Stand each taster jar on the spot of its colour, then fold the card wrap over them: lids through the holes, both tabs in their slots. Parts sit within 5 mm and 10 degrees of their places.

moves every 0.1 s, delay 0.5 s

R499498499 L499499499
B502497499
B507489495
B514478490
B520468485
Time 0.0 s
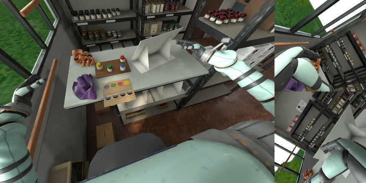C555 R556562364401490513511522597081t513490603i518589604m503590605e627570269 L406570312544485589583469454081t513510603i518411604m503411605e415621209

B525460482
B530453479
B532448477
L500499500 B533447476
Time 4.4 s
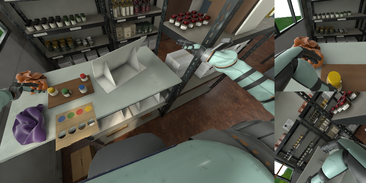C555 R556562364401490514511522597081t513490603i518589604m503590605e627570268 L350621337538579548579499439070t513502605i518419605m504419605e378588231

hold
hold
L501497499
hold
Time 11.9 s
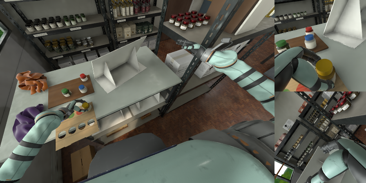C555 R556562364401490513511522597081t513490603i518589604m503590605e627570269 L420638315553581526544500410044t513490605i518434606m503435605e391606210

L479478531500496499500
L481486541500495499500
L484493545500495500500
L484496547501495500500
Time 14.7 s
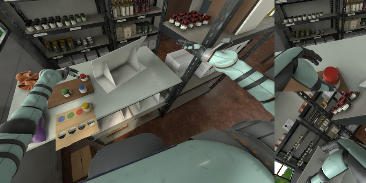C555 R556562363401490513511522597081t513490603i518589604m503590605e627570268 L394628374547580537562500421062t513498605i518423606m503424605e399588266

L502505501t500497500i500504500m500505500
Lt500497500i500504500m500506500
L500500498t500496500i500504500m500500499
Li500505500m500499500
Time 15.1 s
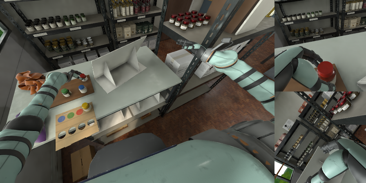C555 R556562363401490513511522597081t513490603i518589604m503590605e627570268 L397634376547580537562500421054t513495605i518427606m503430606e403588269

Lt499501500i500505500
Li500505500
Lt500498500i500502500m500501500
Lt500491499i499505499m500503499
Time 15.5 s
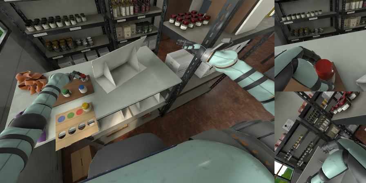C555 R556562363401490513511522597081t513490603i518589604m503590605e627570268 L397637377547580537562500421046t513492605i518432606m503436606e405588271

Lt501486499i499507499m500505499
Lt501486498i499509498
Lt501485498i500511498m500505499
Lm500505499
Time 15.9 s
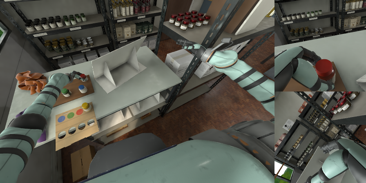C555 R556562363401490513511522597081t513490603i518589604m503590605e627570268 L397637377547580537562500421045t513492605i518436606m503434606e405588271

L499498498i500511498
hold
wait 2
L500490498
L500481497
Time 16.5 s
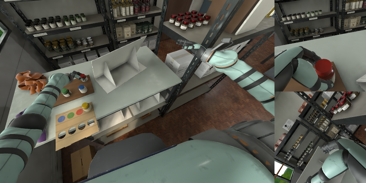C555 R556562363401490513511522597081t513490603i518589604m503590605e627570268 L397637377547580537562500421040t513489605i518437606m503437605e405588271

L500473494500501499500
L500467489500502499500
L502468474500503500500
L504474458500504500500
L505483449501505499500
